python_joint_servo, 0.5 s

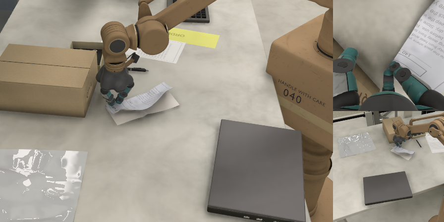R joints 29 71 121 -6 89 -101, 668 -371 27, -3 -9 -100, 30 95 -10, 48, tips 0 -77 120, 11 7 121, -11 7 121. Torso joints 224. Camera 1386 549 910, -56 -54 -62, -72 69 4
arm.servo_j([0.498, 1.242, 2.111, -0.099, 1.554, -1.758])
arm.gripper.move(0.048)
arm.move_thumb(0.000, -0.077, 0.120)
arm.move_index(0.011, 0.007, 0.121)
arm.move_middle(-0.011, 0.007, 0.121)
torso.move(0.224)

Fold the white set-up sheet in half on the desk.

arm.servo_j([0.528, 1.011, 2.272, -0.101, 1.551, -1.789])
arm.gripper.move(0.046)
arm.move_index(0.010, 0.006, 0.120)
arm.move_middle(-0.010, 0.006, 0.121)
